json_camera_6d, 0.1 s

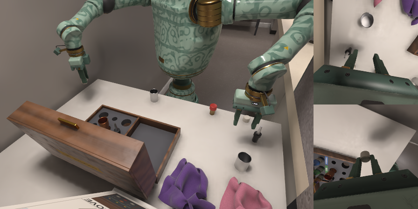R -339 -124 839, 3 76 65, -11 -64 76, 27. L 303 65 612, 4 77 64, -94 -19 28, 46. Base. Camera 584, -5 -77 -64
{"right": {"position": [-0.339, -0.124, 0.839], "rotation": [-0.994, 0.094, -0.061, -0.107, -0.640, 0.761], "gripper": 0.027}, "left": {"position": [0.303, 0.065, 0.612], "rotation": [-0.333, 0.613, -0.717, -0.942, -0.186, 0.279], "gripper": 0.046}, "base": [0.000, 0.000, 0.000]}

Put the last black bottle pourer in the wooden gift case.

{"right": {"position": [-0.339, -0.124, 0.839], "rotation": [-0.994, 0.094, -0.060, -0.107, -0.639, 0.761], "gripper": 0.022}, "left": {"position": [0.346, 0.062, 0.623], "rotation": [-0.275, 0.623, -0.733, -0.960, -0.141, 0.240], "gripper": 0.046}, "base": [0.000, 0.000, 0.000]}
